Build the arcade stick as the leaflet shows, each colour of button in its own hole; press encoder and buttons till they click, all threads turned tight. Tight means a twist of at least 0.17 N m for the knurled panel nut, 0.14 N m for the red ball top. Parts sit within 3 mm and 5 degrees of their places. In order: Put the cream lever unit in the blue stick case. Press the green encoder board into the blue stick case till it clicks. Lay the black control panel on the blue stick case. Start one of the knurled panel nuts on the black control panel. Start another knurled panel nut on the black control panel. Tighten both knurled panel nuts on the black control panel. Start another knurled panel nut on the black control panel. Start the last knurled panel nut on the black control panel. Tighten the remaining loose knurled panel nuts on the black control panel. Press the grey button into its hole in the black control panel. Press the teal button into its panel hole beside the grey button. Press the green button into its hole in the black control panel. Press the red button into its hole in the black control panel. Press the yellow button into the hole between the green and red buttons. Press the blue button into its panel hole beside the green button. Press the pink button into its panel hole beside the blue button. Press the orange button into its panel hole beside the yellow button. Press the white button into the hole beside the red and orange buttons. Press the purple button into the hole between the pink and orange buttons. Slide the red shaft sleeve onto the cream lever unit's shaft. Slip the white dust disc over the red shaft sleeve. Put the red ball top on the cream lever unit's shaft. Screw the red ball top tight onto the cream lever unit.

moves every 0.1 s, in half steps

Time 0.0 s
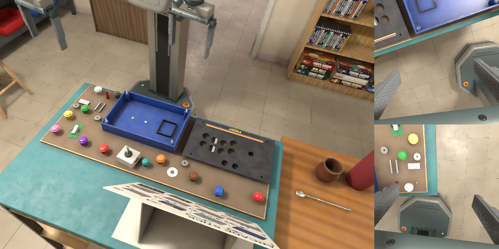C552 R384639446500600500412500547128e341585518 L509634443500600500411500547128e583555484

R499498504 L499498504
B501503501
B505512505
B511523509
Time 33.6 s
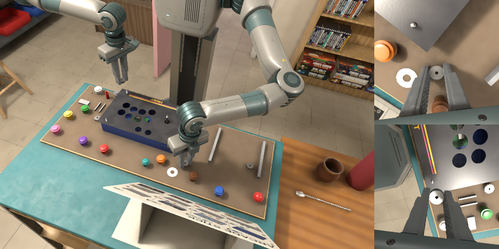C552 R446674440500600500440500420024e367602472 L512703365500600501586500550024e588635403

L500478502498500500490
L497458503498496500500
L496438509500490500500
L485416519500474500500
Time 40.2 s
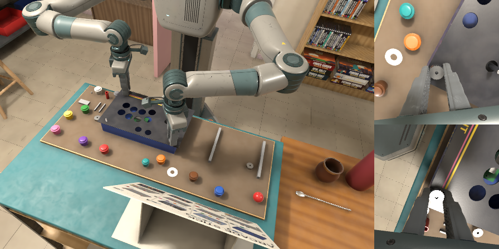C552 R448689441500600500496500400024e370631473 L499689380500600500468500595024e582616398

hold
R501500502500452500508 L499502504500454500508
R501500502500406500510e499482496 L500502502500408500510
R501500502500368500507 L500502502500370500507
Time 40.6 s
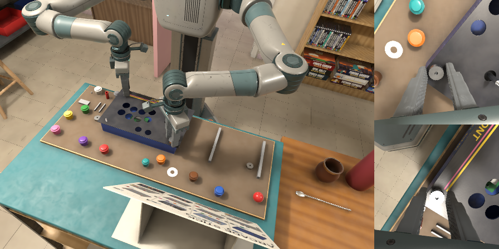C552 R448690441500600500524500403032e370631472 L499689380500600500444500583034e582617398

R500498500500354500500 L500498502500354500500
R500498502500350500500 L501498502500350500500
R500498502498350500500 L501498502500348500500
R500498502498348500500e496478499 L501498502500348500500
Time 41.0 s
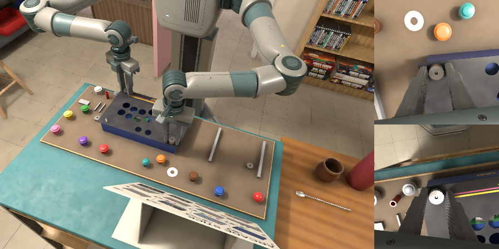C552 R448690441500600500582500442031e370627472 L499689380500600500403500525031e582618399

R500498502500348500500 L500498502500348500500
R501498502500348500500 L500498502500348500500e498504500
R501498502500348500500 L500498502498348500500
R501498502500348500500e499482498 L501498502498346500500
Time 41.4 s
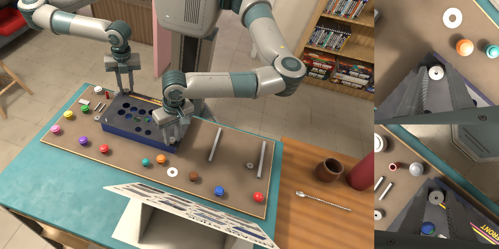C552 R448690441500600500598500522031e369624471 L499689380500600500416500445031e582619399

R500498500500348500500 L501498502498346500500
R500498502500348500500 L501498502500348500500
R501500502500348500500 L501500502500348500500
R501498502500348500500e496480499 L500498502500348500500
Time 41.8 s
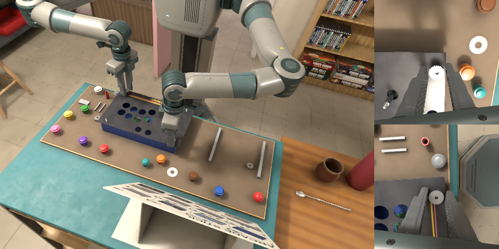C552 R448690441500600500540500592031e369621471 L499689380501600500495500400031e582621399

R502498500500350500500 L500498502500348500500
R500498502500350500500 L500498502498348500500
R500498502500348500500 L501498502498348500500
R500498502500348500500 L501498504498348500500
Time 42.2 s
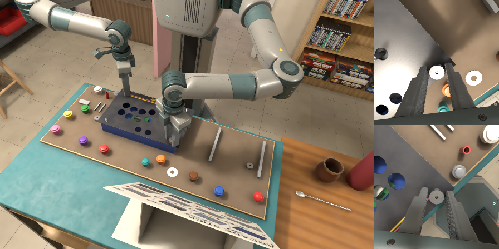C552 R448690441500600500460500592031e369618471 L499689380501600500571500429031e581623399

R500498502500348500500 L501498502500348500500
R501498502500348500500e503484497 L500498502500348500500
R501498502500348500500 L500498502500346500500
R501498502500348500500 L501500502500346500500
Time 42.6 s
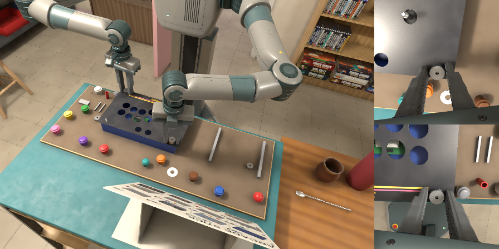C552 R448689441500600500405500532031e369616471 L499689380500600501600500505031e581625399

R501498502500348500500 L501498502498348500500
R500498502500348500500e503482497 L501498502498348500500
R500498502500348502500 L500498502500348500500
R500498502500348502500 L500498502500348500500
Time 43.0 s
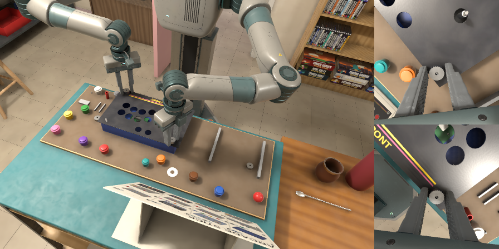C552 R448689441500600500413500451031e369614470 L499689380499600500563500578031e582628400

R501498502500364500494 L500498502500362500493
R502496500500442500500 L500498502500440500500
R501498502500530500491 L501500502500530500491
R501498502500602500500e500508498 L501500502500602500500e497486497
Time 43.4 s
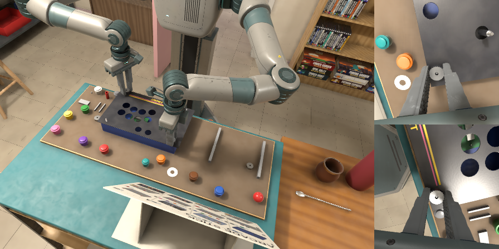C552 R448689441500600500429500430023e369613470 L499689380499600500540500592024e582630400

R501498502500636500500 L501500502500636500500
R501498502500648500500 L501500502500648500490
R501498502500652500500 L501500502500652500500
R501498502500652500490e502516500 L502500500500652500500
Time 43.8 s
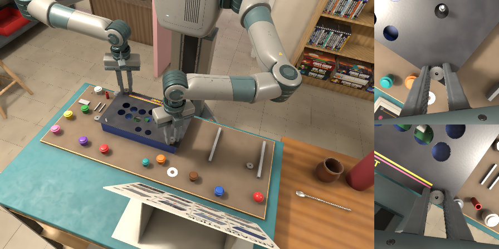C552 R448689441500600500400500502023e369615470 L499689380500600501594500535023e582627400

R501498502500652500500 L500500500500652500500
R501498502500652500500 L500500500500652500500
R501498502500654500500e502516500 L500500500500654500500
R501498502500654500500 L500500500500654500500
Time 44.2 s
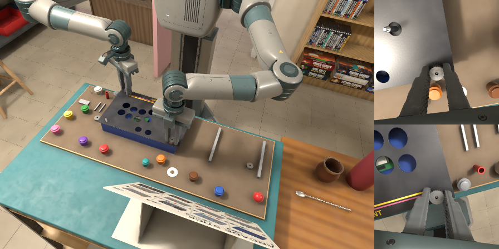C552 R448689441500600500434500575023e369617471 L499689380501600501589500454023e582625399

R501498502500654500500 L498500500500654502500
R501498502500652500500e502516500 L498500501500652502500
R501498502500652500500 L498500501500652502500
R501500502500652500500 L498500501500652502500
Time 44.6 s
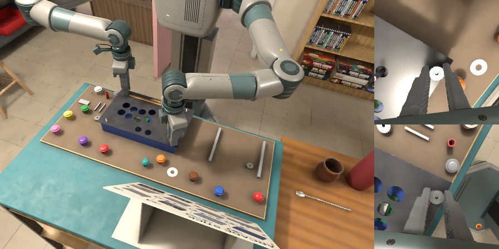C552 R448689441500600500512500599023e369620471 L499689380501600500526500403023e582623399

R501500502500652500500e502516500 L498500501500654502500
R501500502500654500500 L498500501500654502500
R501500502500654500500 L497500503500654502500
R501500502500654500500 L497500503500652500500e497484497
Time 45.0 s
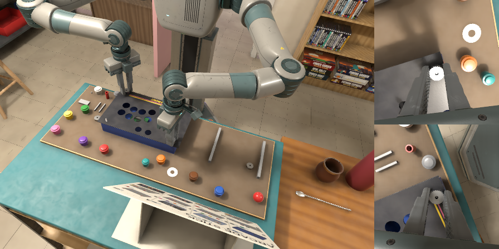C552 R448689441500600500582500557023e369622471 L499689380501600499445500416023e582621399

R501500502498652500500e501516502 L497500503500652500500
R501500502498652500500 L497500503502654500500
R501500502498652500500 L497500503502654500500
R501500502500652500500 L497500505502654500500
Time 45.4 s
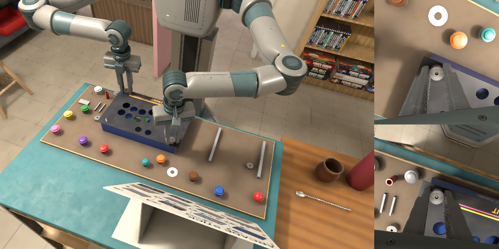C552 R448689441500600500597500478023e370625472 L499689380500600499401500485023e582618399

R501500502500652500500e501520502 L499500506500652500500
R501500502500654500500 L499500506500652500500
R501500502500654500500 L499500506500652500500
R501500502500654500500 L499500506500654500500
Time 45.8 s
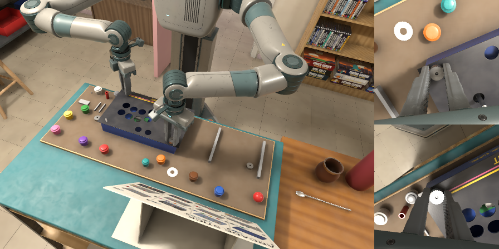C552 R448690441500600500557500418023e370628472 L499689380500600499416500554023e582617398

R501500502500644500500e499518504 L501500504500646500500
R501500502500606500500 L501500504500608500500
hold
R501500502500526500500
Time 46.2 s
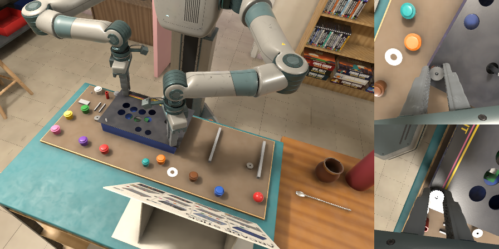C552 R448690441500600500495500400023e370630472 L499689380499600500467500595023e582616398

hold
hold
hold
R501500502500454500509 L501500504500454500509
